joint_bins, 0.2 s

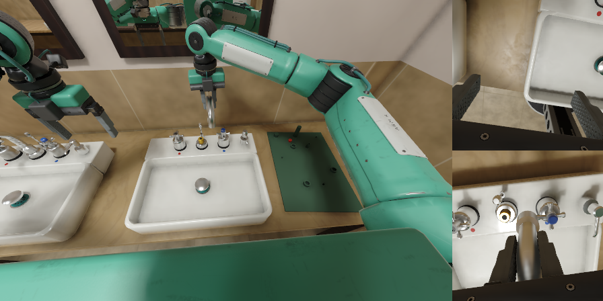R joints 94 11 -78 79 91 -103 64, 623 19 304, 0 -1 -100, 8 -100 1, 24. L joints 102 68 -77 122 -73 108 -123, 446 333 351, 0 0 -100, 0 -100 0, 110. Torso joints 644. Base. Camera 132 -4 630, 63 -5 -77, -8 -100 0

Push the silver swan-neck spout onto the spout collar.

123 117 126 125 124 132 146 0 128 128 128 128 128 128 128 255 128 128 128 128
